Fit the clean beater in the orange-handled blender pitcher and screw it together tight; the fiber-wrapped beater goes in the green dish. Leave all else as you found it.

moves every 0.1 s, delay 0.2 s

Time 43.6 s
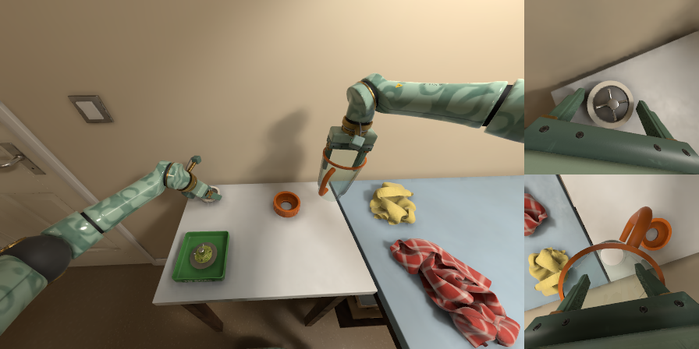C542 R558589356500600499400500510080e600524297 L447631371530584545583501444092e398580281

L499492498501500499500
L499487498502500498480
L499488498503500498500
L500492498
hold
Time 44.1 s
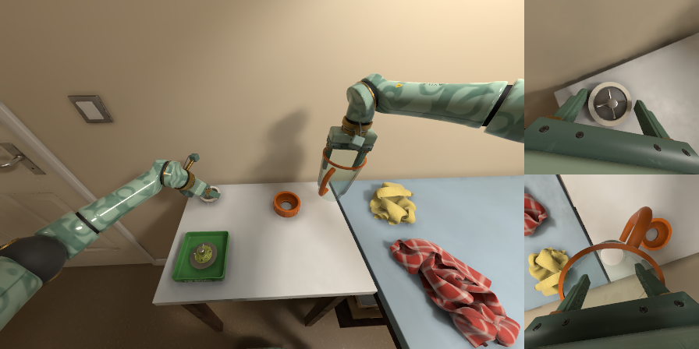C542 R558589356500600499400500510080e600524297 L447628371531583546583500444072e397579280

L500498500
L500499500500500500460
L500499499500500500460
L500499499500500500460
L500499499500500500468
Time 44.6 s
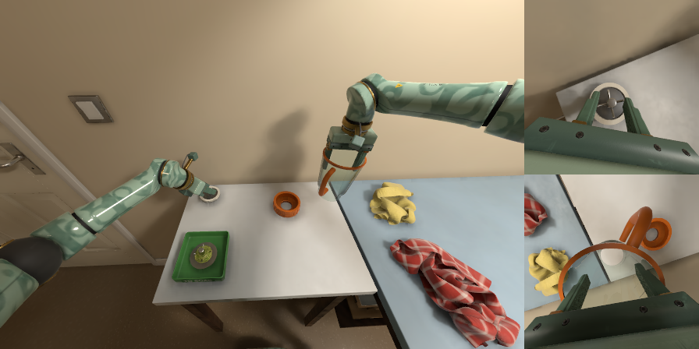C542 R558589356500600499400500510080e600524297 L447627370532582547583500444032e396579280

hold
hold
L500497500
L500486500
L500474499
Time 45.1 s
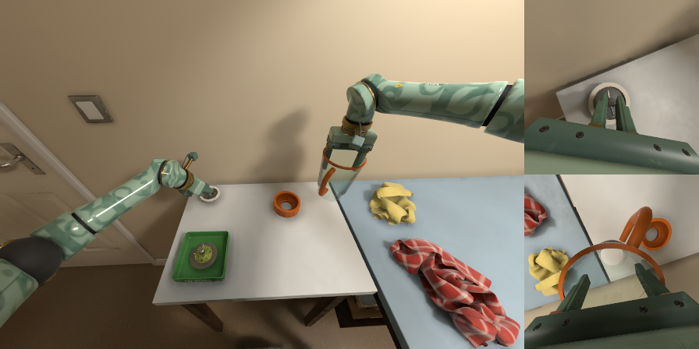C542 R558589356500600499400500510080e600524297 L447627370532582547583500444015e396579280

L501468499
L505468499500501500500
L517474497500505500500
L532483494500508500500
L545492491500511500500
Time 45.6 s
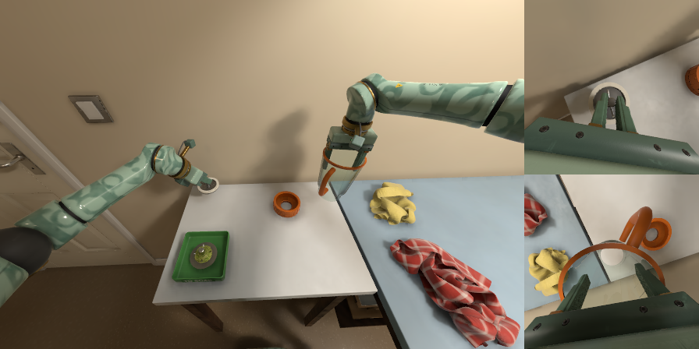C542 R558589356500600499400500510080e600524297 L451612370533582546581500442015e394573282

L553497490500514499500
L556500489500515499500
L557500489500514499500
L557500488500514500500
L556500489501515500500
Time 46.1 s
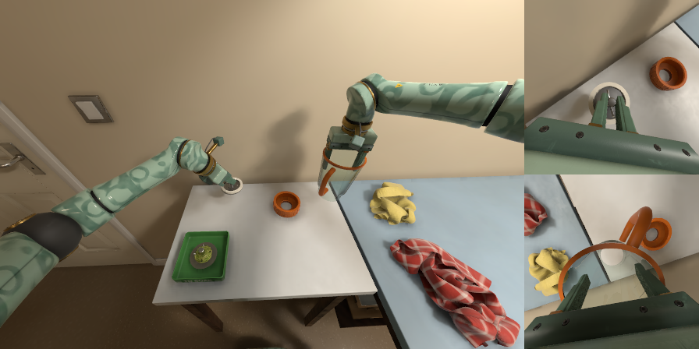C542 R558589356500600499400500510080e600524297 L478610365544582536565500424015e406573290

L556501488500515499500
L555501488500514499500
L555504489500512500500
L553507490501509500500
L544508491
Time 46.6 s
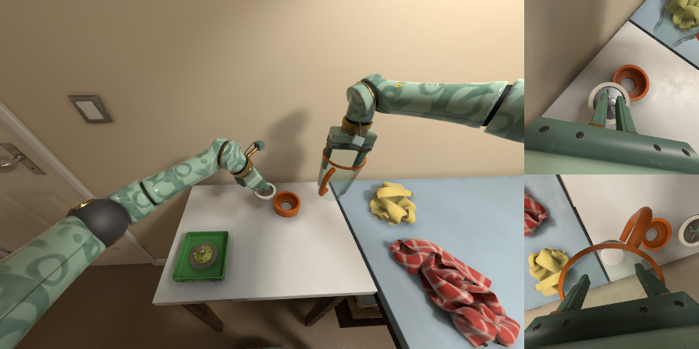C542 R558589356500600499400500510080e600524297 L509612359551583524542500409015e426572297

L532509493500501499500
L516506496
hold
hold
hold
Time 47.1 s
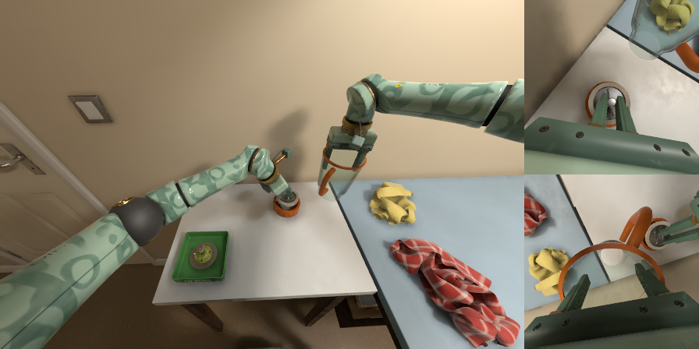C542 R558589356500600499400500510080e600524297 L524616356553582522539500408015e438573298

hold
hold
hold
L499498499
hold
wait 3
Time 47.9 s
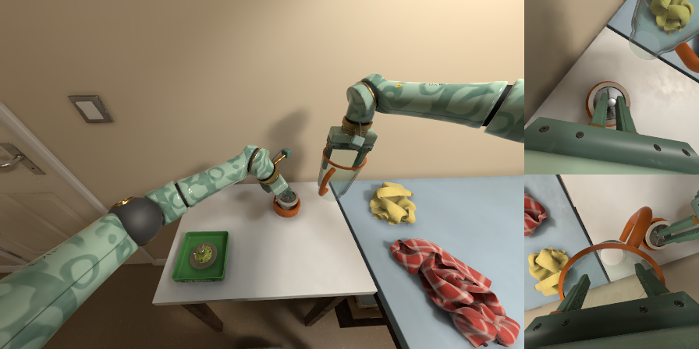C542 R558589356500600499400500510080e600524297 L523616356553582522539500408015e437573298

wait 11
L500505499
L500512499e504509496
L500516499
L500516499
L500516498
L500515499
